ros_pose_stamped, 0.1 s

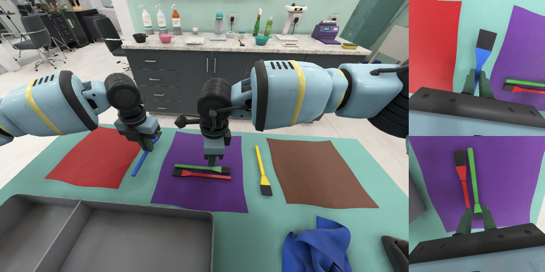R 476 -22 889, 1 1 -100, 100 1 1, 23. L 530 193 878, 0 -1 -100, -18 -98 1, 11. Base. Head 0 46. Camera 211 0 1262, 70 0 -72, 0 -100 0
right_pose: {position: {x: 0.4762, y: -0.0217, z: 0.8893}, orientation: {x: 0.704, y: 0.711, z: 0.007, w: 0.001}}
right_gripper: {position: 0.0229}
left_pose: {position: {x: 0.5303, y: 0.1935, z: 0.8779}, orientation: {x: 0.996, y: -0.090, z: 0.002, w: 0.006}}
left_gripper: {position: 0.0110}
base: {forward: 0.0000, left: 0.0000, turn_left: 0.000}
head: {pan: -0.001, tilt: 0.801}

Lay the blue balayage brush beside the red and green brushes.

right_pose: {position: {x: 0.4752, y: -0.0447, z: 0.8963}, orientation: {x: 0.652, y: 0.758, z: 0.007, w: 0.000}}
right_gripper: {position: 0.0259}
left_pose: {position: {x: 0.5223, y: 0.1785, z: 0.8858}, orientation: {x: 0.987, y: -0.159, z: 0.002, w: 0.006}}
left_gripper: {position: 0.0085}
base: {forward: -0.0002, left: 0.0000, turn_left: 0.000}
